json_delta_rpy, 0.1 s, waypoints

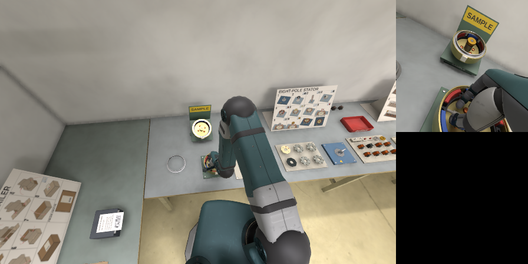R 421 220 857, -1 26 -97, 98 17 3, 5, tips 15 33 124, 16 61 125, 6 44 74. Base. Head 14 55. Camera 10 191 1758, 56 14 -82, 24 -97 0

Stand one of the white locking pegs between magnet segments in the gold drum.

{"arm": {"position": {"x": 2.3, "y": 1.9, "z": -2.9}, "rotation": {"roll": -3.1, "pitch": -1.1, "yaw": 4.3}, "thumb": {"thumb_x": 0.1, "thumb_y": 0.4, "thumb_z": 0.1}, "index": {"index_x": -0.1, "index_y": 0.6, "index_z": 0.1}, "middle": {"middle_x": 0.7, "middle_y": -0.1, "middle_z": -0.8}}, "head": {"pan": -0.8, "tilt": -0.1}}
